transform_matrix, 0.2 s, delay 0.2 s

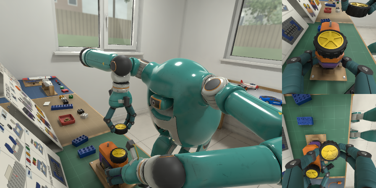R 408 44 938, -1 -1 -100, -100 0 1, 45, tips 0 -31 145, 12 31 146, -12 32 147. L 475 155 856, 0 -81 -58, -100 1 -1, 45, tips 0 32 145, 12 -31 146, -12 -30 146. Base. Camera 710 515 1255, -61 -73 -31, -78 63 6
right matrix: 0.004 -1.000 -0.008 0.408 -1.000 -0.004 -0.007 0.044 0.007 0.008 -1.000 0.938; gripper: 0.045; thumb: 0.000 -0.031 0.145; index: 0.012 0.031 0.146; middle: -0.012 0.032 0.147
left matrix: -0.010 -1.000 -0.001 0.475 -0.579 0.007 -0.815 0.155 0.815 -0.007 -0.580 0.856; gripper: 0.045; thumb: 0.000 0.032 0.145; index: 0.012 -0.031 0.146; middle: -0.012 -0.030 0.146
base: 0.000 0.000 0.000

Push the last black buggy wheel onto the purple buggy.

right matrix: 0.004 -1.000 -0.006 0.472 -1.000 -0.004 -0.006 0.072 0.006 0.006 -1.000 0.940; gripper: 0.031; thumb: 0.000 0.001 0.132; index: 0.012 0.005 0.138; middle: -0.012 0.005 0.139
left matrix: -0.006 -1.000 -0.002 0.476 -0.582 0.005 -0.813 0.156 0.813 -0.004 -0.582 0.851; gripper: 0.030; thumb: 0.000 -0.001 0.133; index: 0.012 -0.006 0.138; middle: -0.012 -0.005 0.138
